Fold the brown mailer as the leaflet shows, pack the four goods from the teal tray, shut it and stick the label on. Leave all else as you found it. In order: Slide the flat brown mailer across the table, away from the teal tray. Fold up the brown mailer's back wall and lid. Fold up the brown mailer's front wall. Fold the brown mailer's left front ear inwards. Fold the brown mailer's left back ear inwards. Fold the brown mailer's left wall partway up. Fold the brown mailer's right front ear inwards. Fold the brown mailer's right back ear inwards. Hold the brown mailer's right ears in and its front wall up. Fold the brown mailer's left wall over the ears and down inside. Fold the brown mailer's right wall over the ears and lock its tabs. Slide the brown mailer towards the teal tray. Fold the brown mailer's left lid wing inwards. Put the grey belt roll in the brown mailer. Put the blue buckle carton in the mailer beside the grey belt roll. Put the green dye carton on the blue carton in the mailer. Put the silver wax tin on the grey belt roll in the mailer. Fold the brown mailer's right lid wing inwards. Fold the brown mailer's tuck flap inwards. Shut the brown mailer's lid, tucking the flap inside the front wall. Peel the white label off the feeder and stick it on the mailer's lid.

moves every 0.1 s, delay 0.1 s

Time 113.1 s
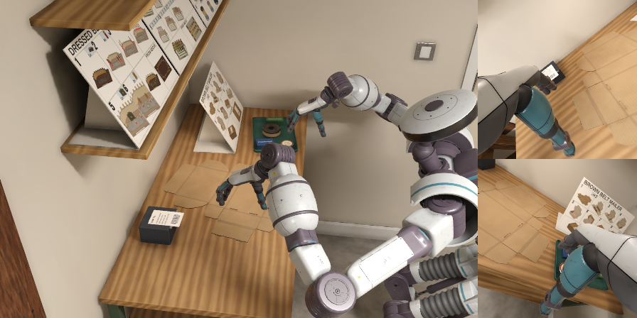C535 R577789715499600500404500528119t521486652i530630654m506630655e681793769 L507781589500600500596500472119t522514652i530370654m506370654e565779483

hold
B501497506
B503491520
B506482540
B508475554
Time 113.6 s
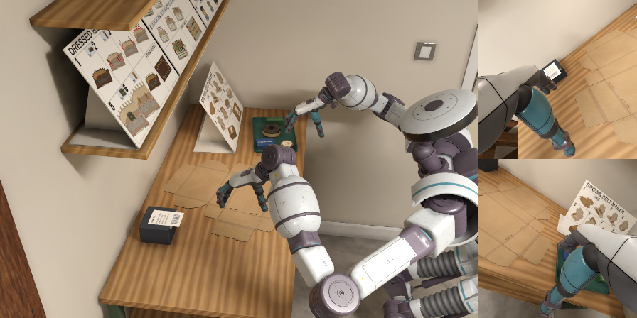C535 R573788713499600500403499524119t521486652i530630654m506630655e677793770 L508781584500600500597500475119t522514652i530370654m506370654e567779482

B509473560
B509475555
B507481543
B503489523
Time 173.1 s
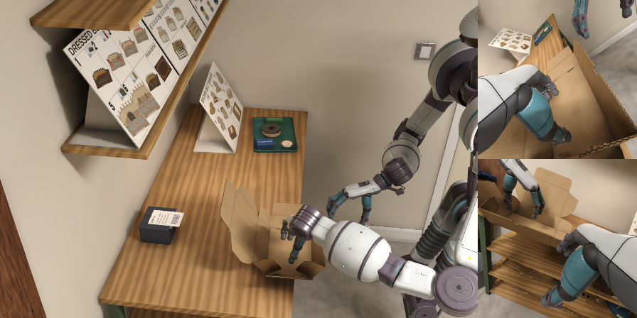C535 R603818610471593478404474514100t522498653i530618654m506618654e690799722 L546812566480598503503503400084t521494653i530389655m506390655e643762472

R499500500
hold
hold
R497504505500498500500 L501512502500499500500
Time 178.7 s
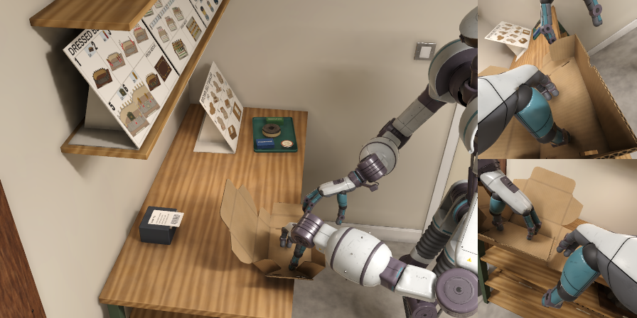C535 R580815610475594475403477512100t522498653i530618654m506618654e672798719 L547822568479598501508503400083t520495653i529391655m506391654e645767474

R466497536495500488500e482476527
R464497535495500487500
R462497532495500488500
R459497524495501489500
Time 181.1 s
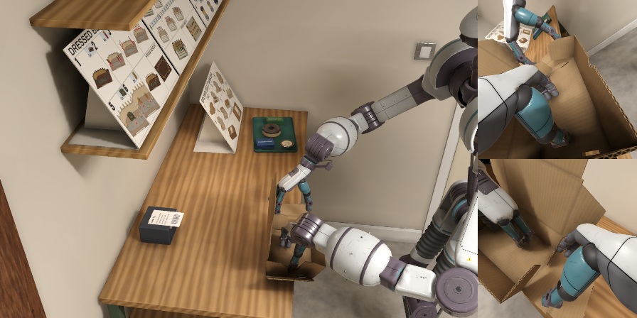C535 R552811614507597477403501475099t522498653i529618655m505618654e642779725 L546822568479598501508503400084t520496653i529392655m506391654e645766474

R489505484506481503500e476486494
R486509484507482503500e474487490
R484510484508483504500i501501500e475489487
R483512486508484505500i500502500
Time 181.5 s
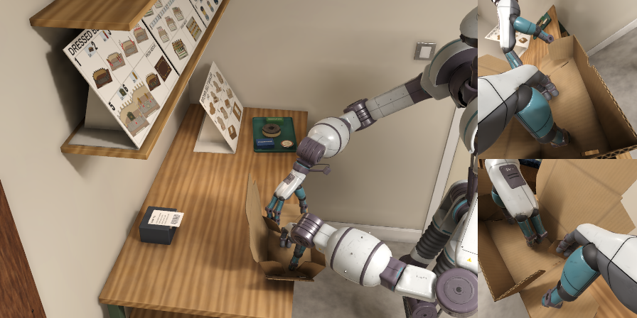C535 R548813607507599488413500451099t522498653i530616655m506618654e633774722 L546822568478598501508503400084t520495653i529391655m506391654e645766474

R484510489506486504500
R490506494503492502500
hold
hold
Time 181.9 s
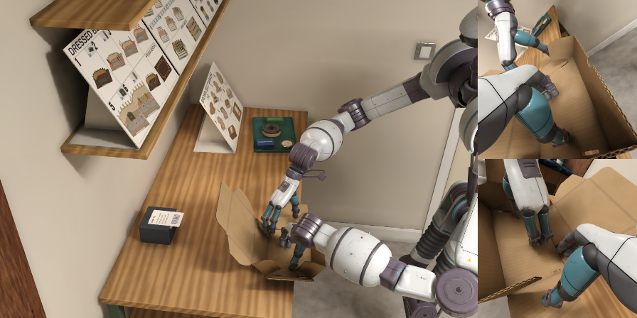C535 R543816604503600496422500438099t522498653i530618655m506617654e626771718 L546822568479598501508503400084t520495653i529391655m506391654e645766474

Rm500502500
R501499503499503499500
R507494508496509497500
R511490512493515495500
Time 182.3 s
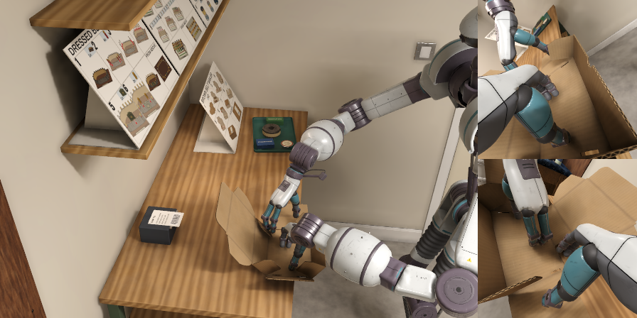C535 R544815605504600495420500440100t522498653i530618655m506618654e626771718 L546822568478598501508503400084t520495653i529391655m506391654e646766474

R511490514492517495500
R508492514493518496500
R504495514494518497500m500499500
R501498514495518497500
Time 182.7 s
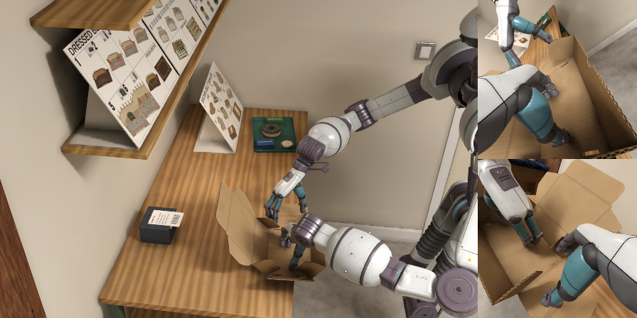C535 R548811610507598482408500461100t522498653i530618655m506619654e634775723 L546822568478598501508503400084t520496653i529391655m506391654e646766474

R500499514496518497500
R501497516496516497500e513505506
R503492521497513498500e513500513
R505488526496510498500
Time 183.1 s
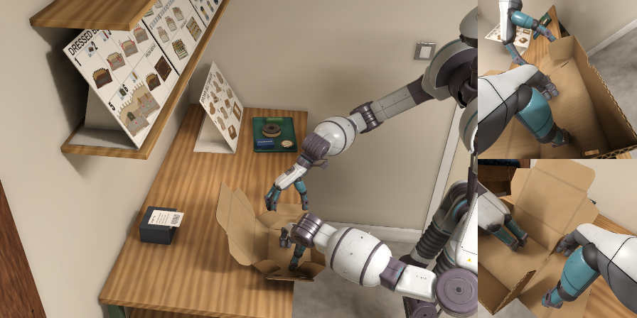C535 R549810616506596474401502484100t522498653i530618655m506618654e641779725 L546822568478598501508503400084t520495653i529391655m506391654e646766474

R507486526494506499500
R507488522491503499500
R504493515487503500500
R502497508484504500500
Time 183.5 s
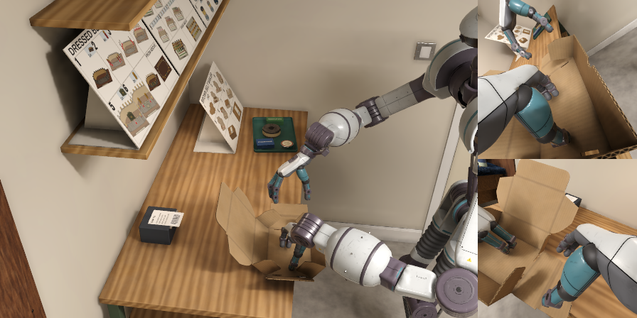C535 R552804625504593464400501492100t522498653i530618655m506618654e648777733 L546822568478598501508503400084t520495653i529391655m506391654e645766474

R501500504482504499500
R500500504481504500500
R500500504480504500500
R500501504480505500500
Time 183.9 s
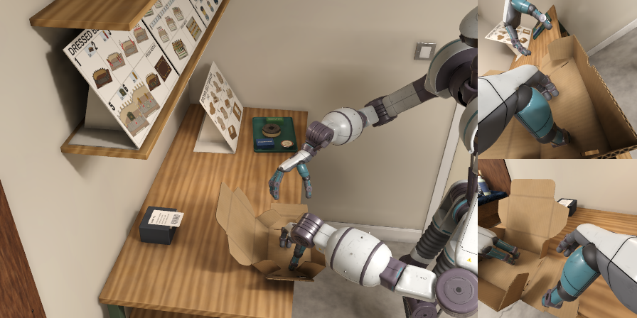C535 R553802626501581442400500497100t522498653i530618655m506618654e659779738 L546822568478598501508503400084t520495653i529391655m506391654e646766474

R500501503480505500500
R500502502484504500500
R499501501491502500500
hold
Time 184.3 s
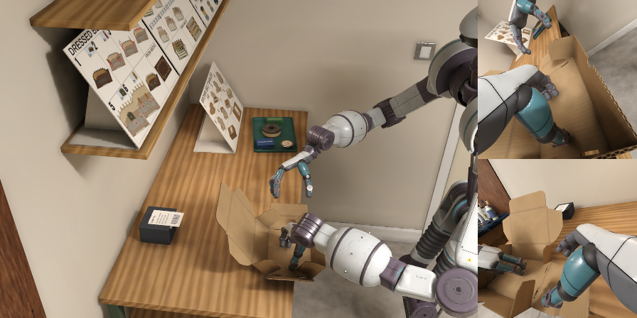C535 R553801627498565424400500503100t522498653i530618655m506618654e669782740 L546822568478598501508503400084t520495653i529391655m506391654e645766474

hold
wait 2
Rt500496500i500506498m500502500
Rt499483497i500520492m500513496
Rt498470488i500532483m500524490
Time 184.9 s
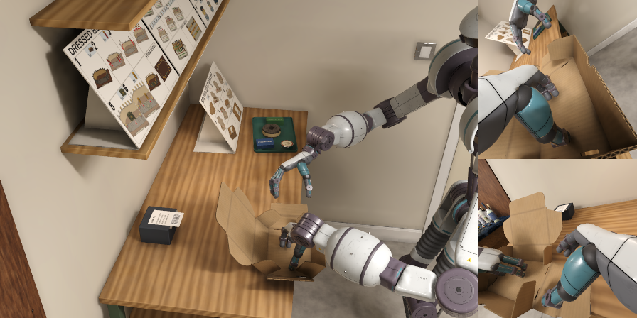C535 R553801627498564423400500503101t522497653i530619655m506619654e670782740 L546822568478598501508503400084t520495653i529391655m506391654e645766474

Rt502467481i500530482m500533482
Rt502475481m500529481
Rt499487488i500512490
Rt497495494m500508494
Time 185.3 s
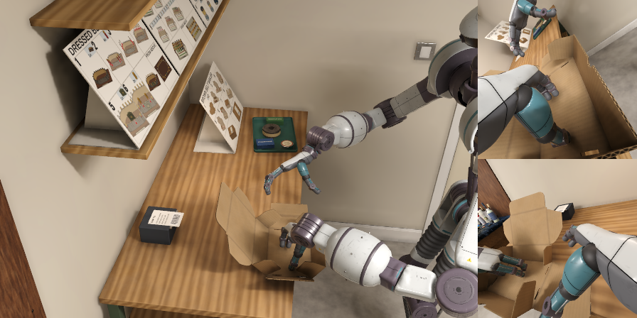C535 R553801627498564423400500503119t523461636i530653636m506652637e670782740 L546822568478598501508503400084t520495653i529391655m506391654e645766474

Rt499498497
R499501499
R495499493494501498500e497502497
R490497486487503495500
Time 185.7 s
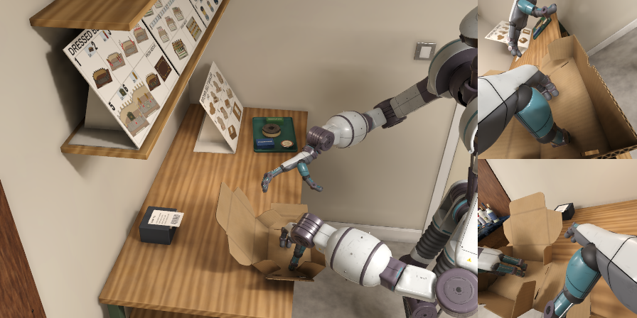C535 R553801627498564423400500503119t521455630i530660630m506660632e670782740 L546822568478598501508503400084t520495653i529391655m506391654e645766474

R487497482482503493500
R486496482481503493500
R487496482482504494500
R487497482482504494500
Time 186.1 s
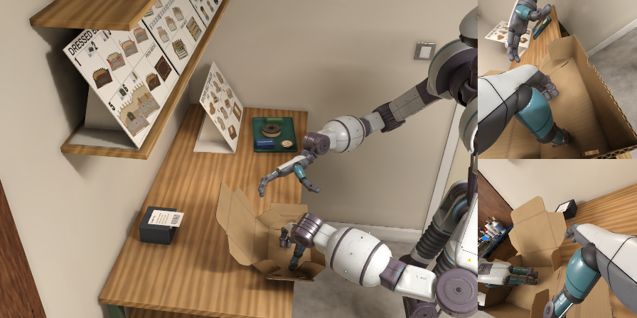C535 R549799620499546411401509505119t521455630i530660630m506660632e668786735 L546822568478598501508503400084t520495653i529391655m506391654e645767474

R488498480482504494500
R487497480482504494500
R489498479483503494500
R491500478486503495500
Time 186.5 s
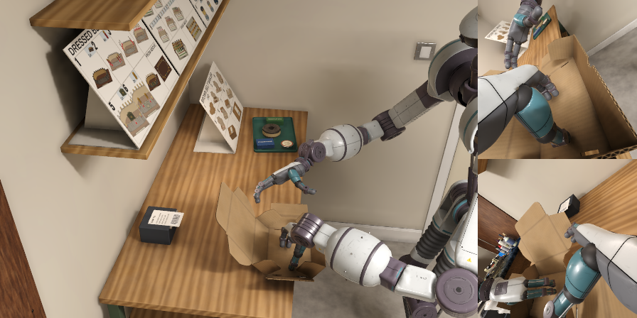C535 R544796612498523403402519507119t521455630i530660630m506660632e666791727 L546822568478598501508503400084t520495653i529391655m506391654e645767474

R494503475491502497500
R498506472495501498500
R501509475
R503511480
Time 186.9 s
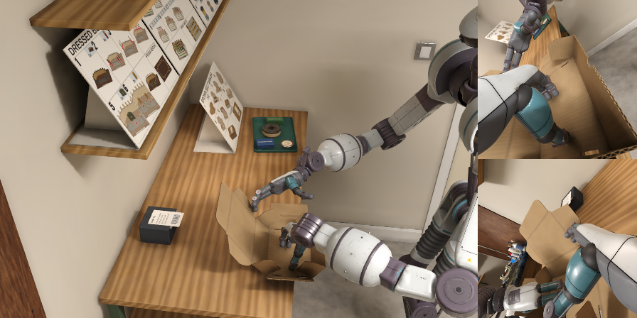C535 R541796602496508400403524506119t521455630i530660630m506660632e665796717 L546822568478598501508503400084t520496653i529391655m506391654e645767474

R504510488
R505507494501499501500
R506505499501498502500
R507504502500496503500
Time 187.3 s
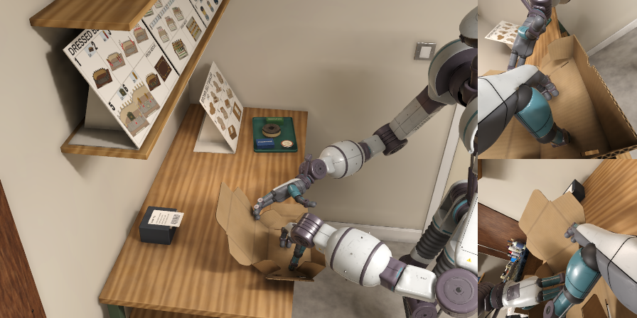C535 R543799597497508400403524505119t521455630i530660630m506660632e666799713 L546822568478598501508503400084t520495653i529391655m506391654e645767474

R509505503500495506500
R509506504500495509500
R510509503500495511500
R510510502499496512500
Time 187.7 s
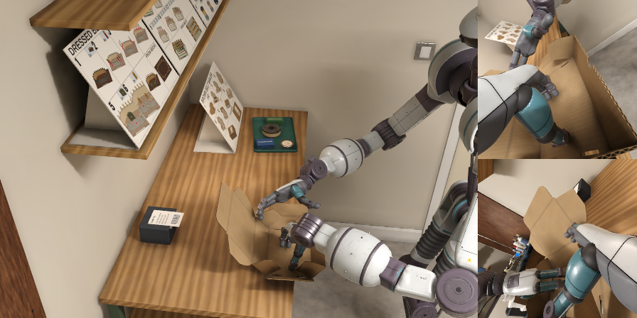C535 R547801598502509400401516500119t521455630i530660630m506660632e665796719 L546822568478598501508503400084t520496653i529391655m506391654e645766474

R510511501499496513500
R510511500499497513500
R509511500499498513500
R509511499498499512500
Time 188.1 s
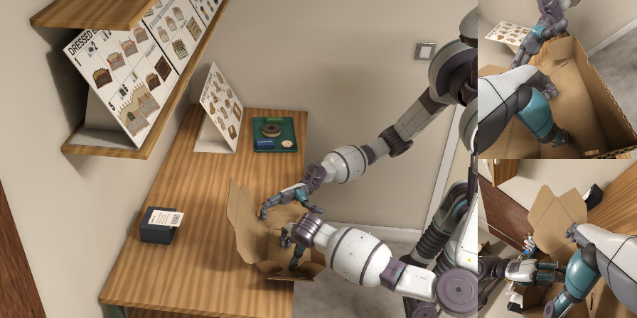C535 R552805598505509401400498495119t521455630i530660630m506661631e673802711 L546822568478598501508503400084t520495653i529391655m506391654e645767474

R510511498498500511500
R511509497499501509500
R511507496500503505500
R510505494500506501500m499499500
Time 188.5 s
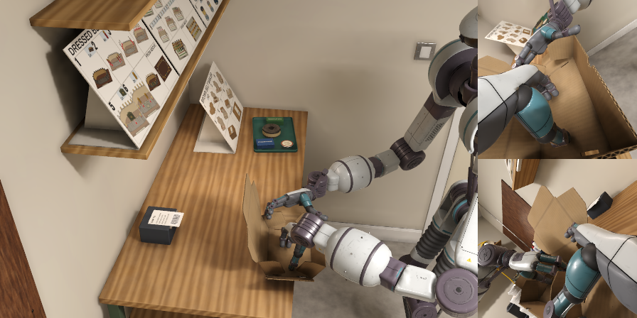C535 R557809598503509400402480495119t521455630i530660630m506661631e685809697 L546822568478598501508503400084t520495653i529391655m506391654e645767474

R510502491499509497500
R510500488499510494500
R510499489499509492500t502501501e506493522
R509499492499506492500m497499501
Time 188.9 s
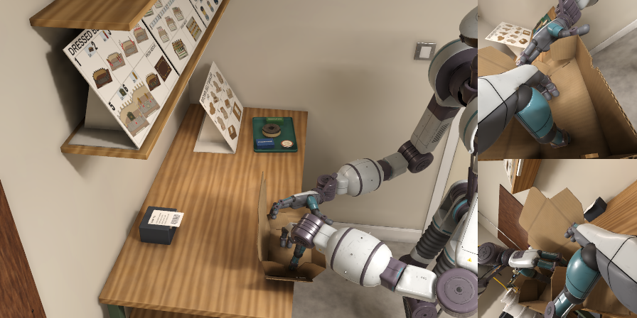C535 R560809596494509401402482504119t519455629i530660630m508661631e691810697 L547822568479598502507504400083t519496653i530394655m506391654e646767474

R505501495t503501501
hold
Rt500500499m496499501
Rt499500500
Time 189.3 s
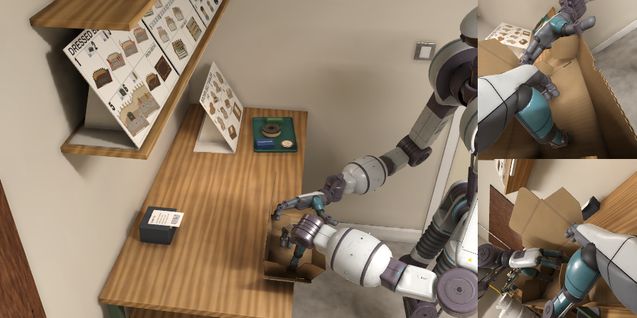C535 R562808594490509401401488509119t522456630i530660630m507661631e690807704 L547822567479598502507504400083t518496653i530394655m506391654e646766474

hold
Rt497502503
Rt497508507
Rt498510508
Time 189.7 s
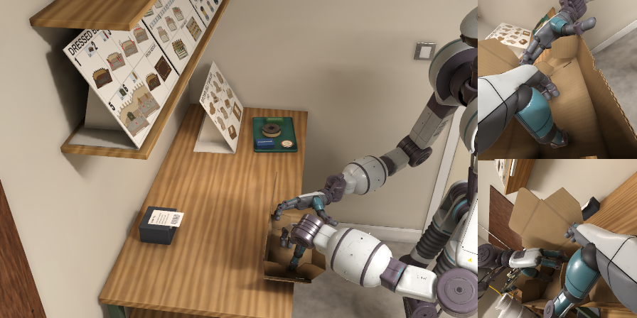C535 R562808594489509401401488510119t520457632i530660630m507660632e691808704 L547822567479598502507504400083t518496653i530394655m506391654e646766474

Rt497507505
Rt497511507
Rt497511507
R498504500t497511507
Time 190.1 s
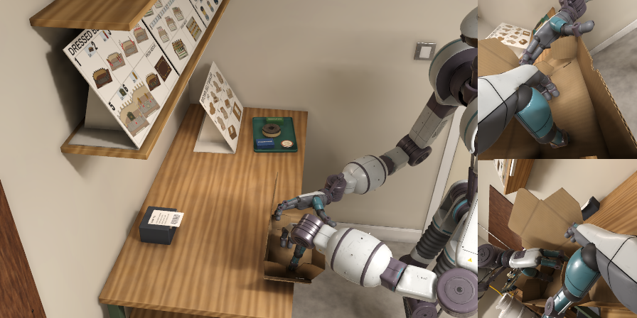C535 R563808594490509401401488509119t520465639i530660630m507660632e690807705 L547822567479598502507504400083t518496653i530394655m506391654e646766474

Rt496512506
Rt495512506
Rt494512505
Rt494512505
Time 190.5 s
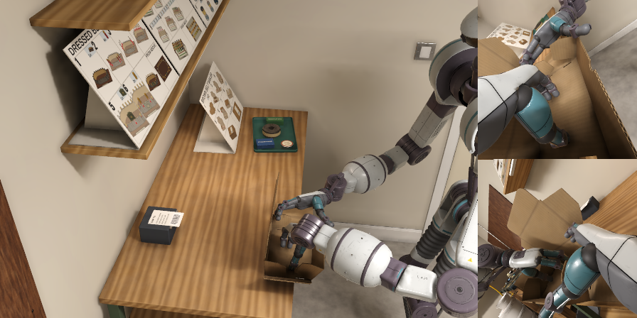C535 R563808594490509401401489509119t521475645i530660630m507660632e690807706 L547822567479598502507504400083t518496653i530394655m506391654e646766474

Rt494513505
hold
hold
hold
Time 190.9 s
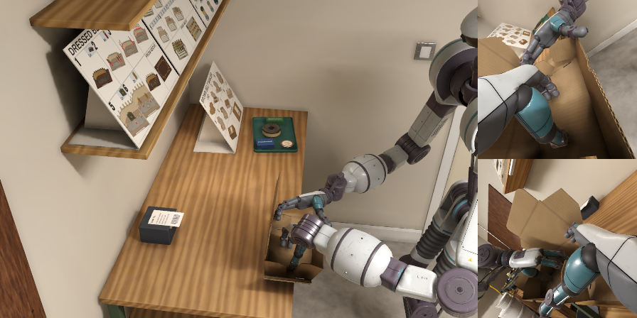C535 R563808594490510401401489509119t522483649i530660630m507660632e689806707 L547822567478598502507504400083t518496653i530394655m506391654e646766474

hold
hold
hold
hold
hold
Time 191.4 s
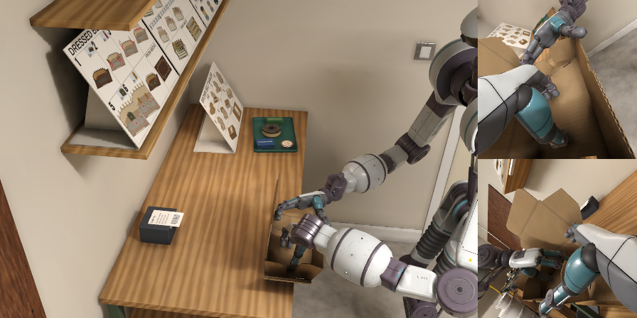C535 R563808594490510401401489509119t523486650i530660630m507660632e689806707 L547822567478598502507504400083t518496653i530394655m506391654e646766474

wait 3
Rt495502500m498500500
Rt499500500m499500500
Rt500499500m500500499
Rt499499499m499500500
Rt498501499
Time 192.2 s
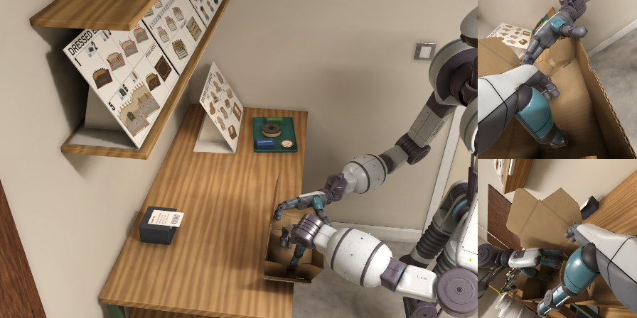C535 R563808594490510401401489509119t526484649i530660630m509660631e689806707 L547822567479598502507504400083t518496653i530394655m506391654e646766474

Rt497501499
Rt497499498
Rm497500500
Rt498501499
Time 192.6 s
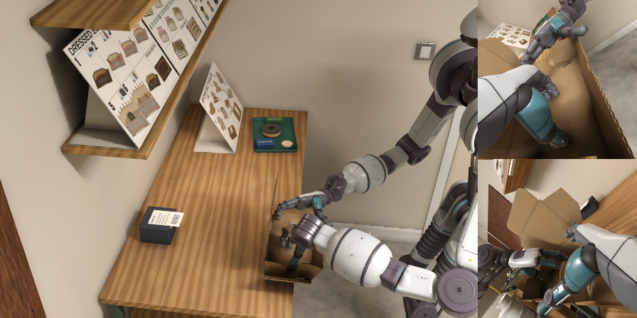C535 R563808594490509401401489509119t526480646i530660630m509661631e690807706 L547822567479598502507504400083t518496653i530394655m506391654e646766474

R498504499499500500500t498503500
R498507498500500504500m496500500
R498510498500500508500t497503500
R498510498500500506500t495503501
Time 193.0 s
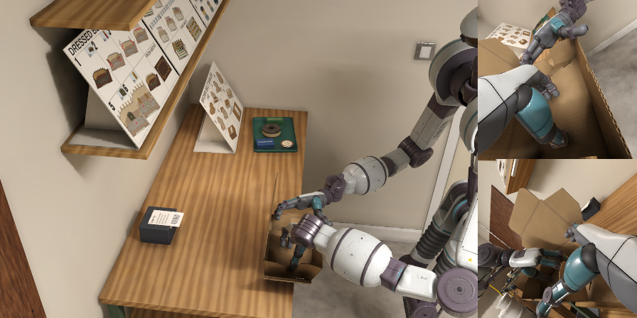C535 R563809594489509401402485509119t529480645i530660630m507661631e692808703 L547822568479598502507504400083t518496653i530394655m506391654e646766474

Rt492504501
R496506500t491503501 Li500497500
Rt490503501
R496506500499500501500t489503501
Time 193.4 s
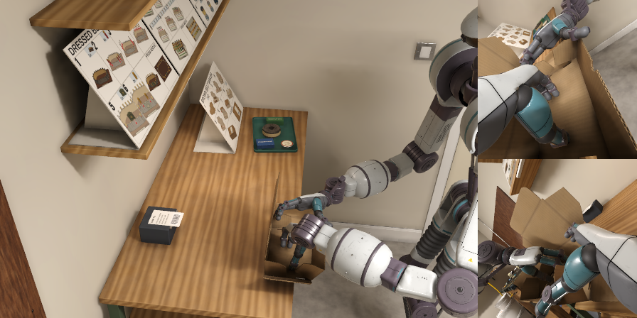C535 R563809594489510401402482509119t530481645i530660630m507661631e695810697 L547822567478598502507504400083t518496653i530393655m506391654e646766474

Rt488503501
Rt487503501m498499501
Rt486503501m497499501
Rt493497500
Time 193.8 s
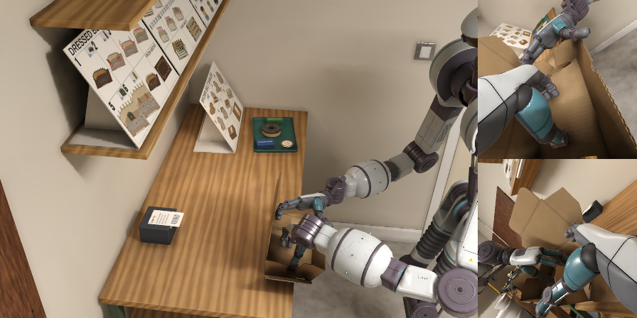C535 R563809594489510401402482510119t529481646i530660630m508661631e695810697 L547822567478598503507504400083t518496653i530393655m506391654e646766474

Rt496498499
hold
hold
hold
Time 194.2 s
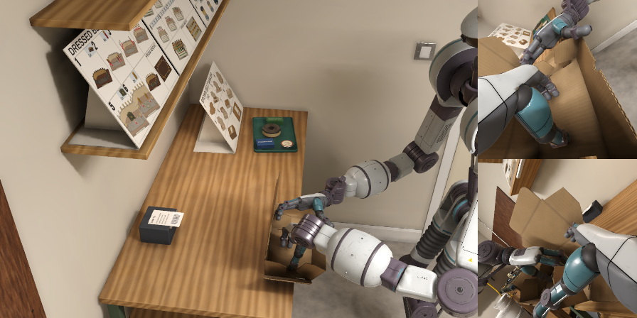C535 R563810594488510401402482510119t532476644i530660630m507661632e695810697 L547822567479598502507504400083t518496653i530393655m506391654e646766474

hold
hold
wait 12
Rt495502501m498500500
Rt499500500m499500500
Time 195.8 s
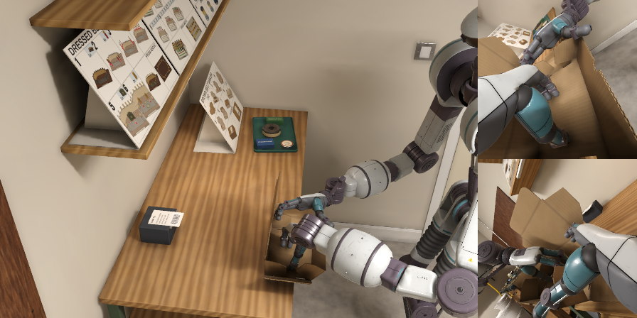C535 R563809594489510401402481510119t532476644i530660630m507661632e695810697 L547822567478598502507504400083t518496653i530393655m506391654e646766474

Rt500500499m500500499
Rt498500499
Rt496500499
Rt495499499
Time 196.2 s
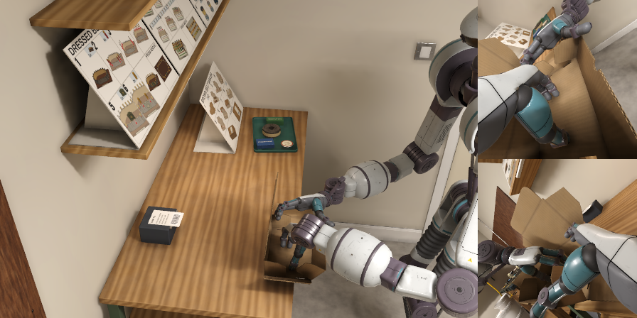C535 R563810594489510401402481509119t537474642i530660630m508661631e695811696 L547822567479598502507504400083t518496653i530393655m506391654e646766474

Rt494499499m499500501
Rt494499500
Rt493500500m498500501
Rt492501501
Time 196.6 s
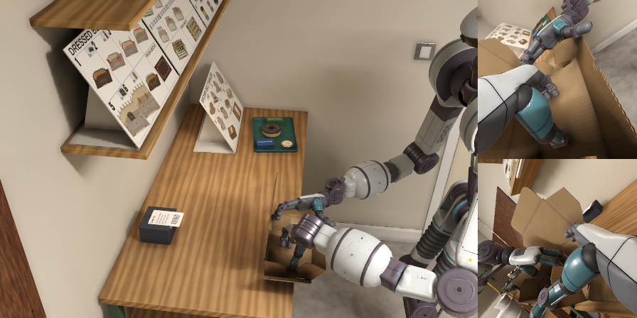C535 R563810594489509401402481509119t536471640i530660630m508662631e696811696 L547822567479598502507504400083t518496653i530393655m506391654e646766474

R497501500499500497500t491501501
R497498500499500492500t491502501
R496495500498500490500
R497495501498500489500m497499500e460472555
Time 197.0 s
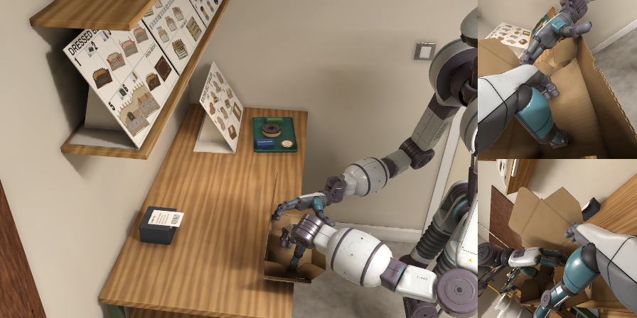C535 R563809594489510401401488510119t528472641i530660630m509662631e692809702 L547822567479598502507504400083t518496653i530393655m506391654e646766474

R498497501498500492500t501501500e467476543
Rt504500500
Rt505500500m496500500
R500503499499499498500
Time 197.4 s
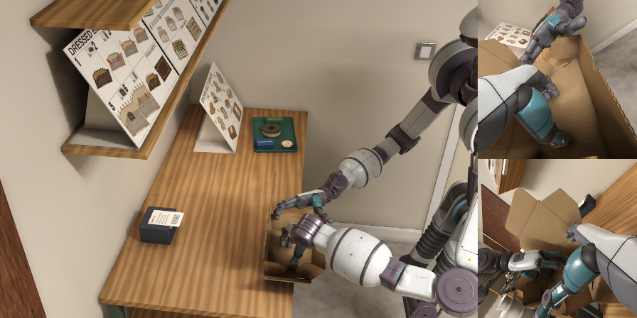C535 R562807594489509401401494510119t529473641i530660630m509661631e681801717 L547822568479598502507504400084t519496653i530393655m506391654e646766474

Rm495500500
hold
hold
Rm496499501
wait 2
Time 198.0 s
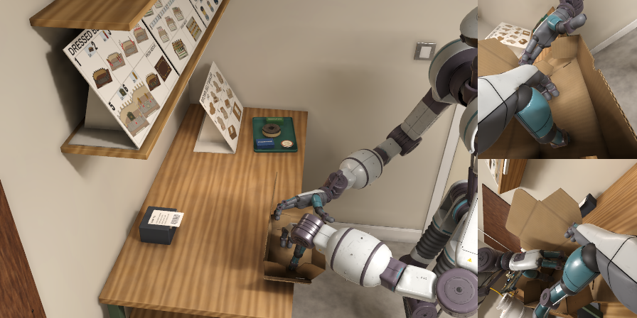C535 R562806594490509401401494510119t532473641i530660630m507661631e682801716 L547822568479598502507504400084t519496653i530393655m506391654e646766474

R499504505499494497500t500502501i500498502m496499500
R500505509499488498500t500502502
R500506512499486500500m495500500
R500507511499487502500
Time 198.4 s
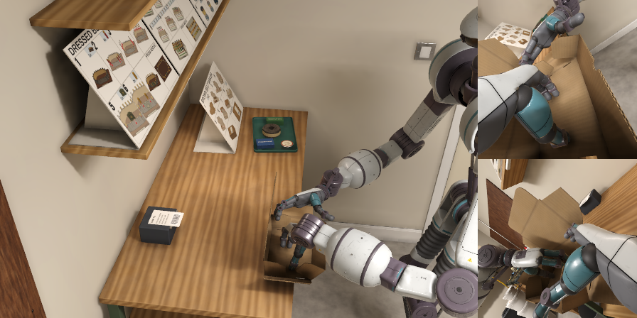C535 R563807596500509400400493500119t532474642i530658632m508661631e684803713 L547822568479598502507504400084t519496653i530393655m506391654e646766474

R499510508499491505500
R500512504498495508500
R500510501498498506500
R499506500499499501500
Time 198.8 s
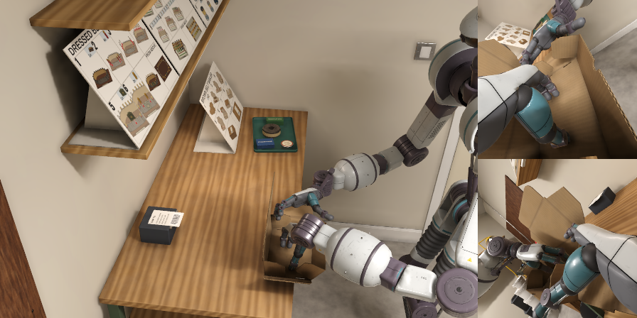C535 R564810599509509401402482490119t532474643i530658632m506662631e687807704 L547822568479598502507504400084t519496653i530393655m506391654e646766474

hold
hold
hold
R499507499499500502500m497499500
